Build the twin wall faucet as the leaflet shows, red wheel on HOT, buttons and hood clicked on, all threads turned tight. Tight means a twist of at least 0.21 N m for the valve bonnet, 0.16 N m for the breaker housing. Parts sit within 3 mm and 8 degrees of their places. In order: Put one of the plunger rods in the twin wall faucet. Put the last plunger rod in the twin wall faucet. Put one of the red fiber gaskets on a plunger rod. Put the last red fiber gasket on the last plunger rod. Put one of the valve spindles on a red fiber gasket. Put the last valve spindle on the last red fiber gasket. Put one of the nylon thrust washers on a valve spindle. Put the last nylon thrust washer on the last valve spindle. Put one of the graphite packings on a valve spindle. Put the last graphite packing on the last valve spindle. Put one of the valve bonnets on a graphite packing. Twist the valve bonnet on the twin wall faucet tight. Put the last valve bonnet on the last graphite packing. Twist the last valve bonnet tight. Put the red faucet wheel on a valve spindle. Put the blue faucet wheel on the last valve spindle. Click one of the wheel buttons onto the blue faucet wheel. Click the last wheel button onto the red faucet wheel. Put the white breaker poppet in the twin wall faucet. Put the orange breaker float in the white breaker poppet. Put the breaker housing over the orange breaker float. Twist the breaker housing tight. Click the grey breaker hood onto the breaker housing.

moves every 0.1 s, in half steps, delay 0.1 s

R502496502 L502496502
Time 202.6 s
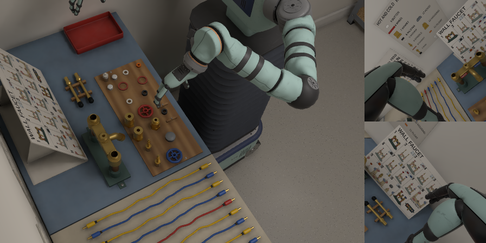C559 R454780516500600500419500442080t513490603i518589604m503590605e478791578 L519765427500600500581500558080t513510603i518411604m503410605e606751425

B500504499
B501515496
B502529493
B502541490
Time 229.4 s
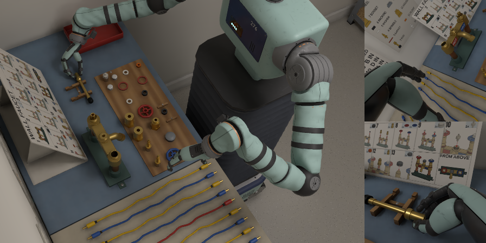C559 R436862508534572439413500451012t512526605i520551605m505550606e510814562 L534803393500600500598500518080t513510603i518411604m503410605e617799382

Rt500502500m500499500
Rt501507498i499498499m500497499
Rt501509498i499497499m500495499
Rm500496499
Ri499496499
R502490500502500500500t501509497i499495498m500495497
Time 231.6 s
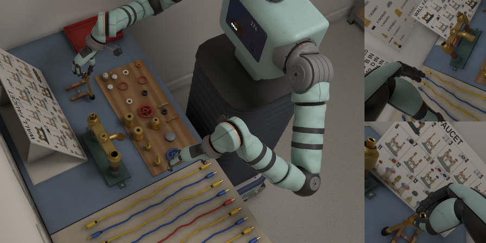C559 R451825482502600496413500450006t513530604i520547604m505549605e505811556 L534803393500600500598500518080t513510603i518411604m503410605e617799382

R528420450506486503500
R536430439502484500500
R544446426500482502500
R549458419500482502500
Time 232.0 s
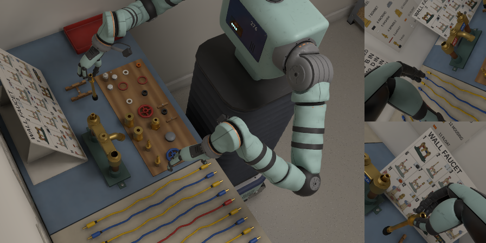C559 R458810469499600501419499441006t513530604i520547604m506550605e499806544 L534803393500600500598500518080t513510603i518411604m503410605e617799382

R551462419502482502500
R551464419502484502500
R551464419500484502500
R551464419500484502500
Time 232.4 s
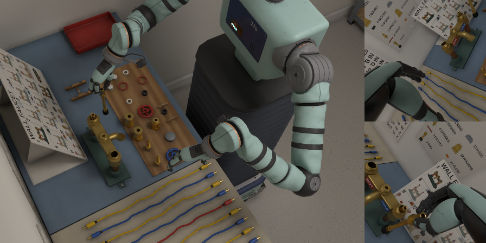C559 R469802451497600502427499431006t513530604i520547604m506550605e498801528 L534803393500600500598500518080t513510603i518411604m503410605e617799382

R553462419500484502500e496460437
R553462419500484502500e486448445
R549464419498484502500e479432452
R541466417498482502500e477416456
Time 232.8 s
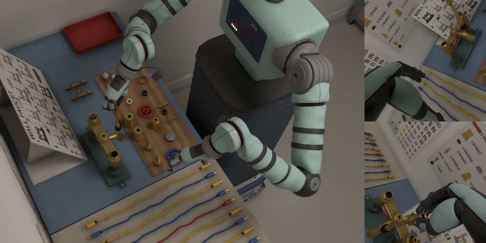C559 R481795432495600502437498423006t513530604i520547604m506550605e497792514 L534803393500600500598500518080t513510603i518411604m503410605e617799382

R527470417500482502500e483410453
R499482427500482502500e488420464
R473494443498484500500e496444473
R465498466496490499500e503472484
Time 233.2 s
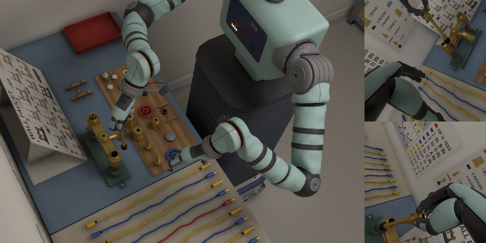C559 R484791414493600503447498415006t513530604i520547604m506550605e493774503 L534803393500600500598500518080t513510603i518411604m503410605e617799382

R474498486496494501500
R486498500
hold
hold
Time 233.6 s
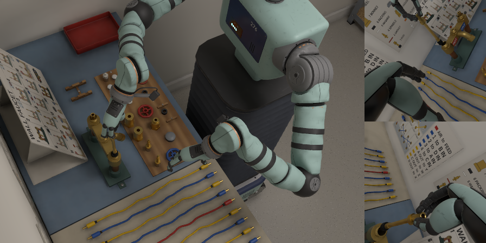C559 R480791410492600501451497413006t513530604i520547604m506550605e494770501 L534803393500600500598500518080t513510603i518411604m503410605e617799382

Rt499510496i499498499m499491496
hold
hold
hold
